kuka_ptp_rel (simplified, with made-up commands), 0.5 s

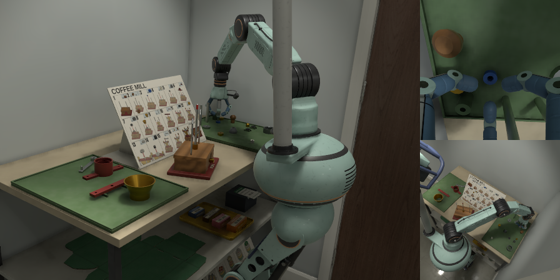R joints 35 55 68 5 51 -102, 501 -367 43, 0 0 -100, 44 90 0, 34, tips 0 -26 133, 22 13 133, -21 12 132. Torso joints 287. Base. Camera -533 1267 563, 52 -79 -32, -82 -56 6

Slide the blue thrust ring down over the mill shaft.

PTP_REL {A1 0.05, A2 2.63, A3 -0.74, A4 0.58, A5 -1.73, A6 -0.57}
